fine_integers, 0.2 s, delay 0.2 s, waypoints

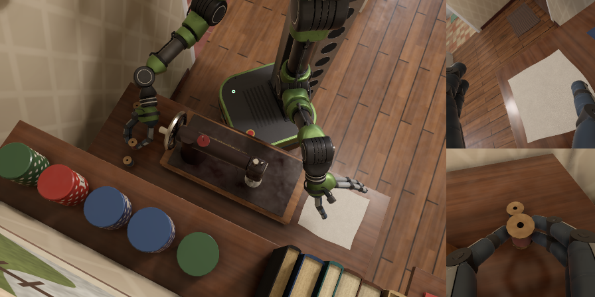R 673 214 67, 68 51 -53, 61 -80 0, 23, tips 0 -20 145, 12 20 146, -12 21 147. L 96 666 178, -56 56 -61, 81 25 -52, 126, tips 0 75 145, 12 -74 147, -12 -74 147. Camera 500 719 1271, -10 -30 -95, -94 33 -1
67317,21387,6730,-23743,-8010,-13191,2344,0,-1997,14494,1152,2017,14616,-1151,2096,14651,9637,66558,17849,-15185,-16238,-367,12610,0,7517,14544,1151,-7406,14654,-1151,-7406,14654

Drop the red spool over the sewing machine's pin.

66704,22662,11730,-23745,-8039,-13185,977,0,-1167,14247,1151,1439,14436,-1151,1357,14443,9642,66576,17896,-15187,-16237,-366,12610,0,7519,14542,1152,-7410,14652,-1151,-7410,14652
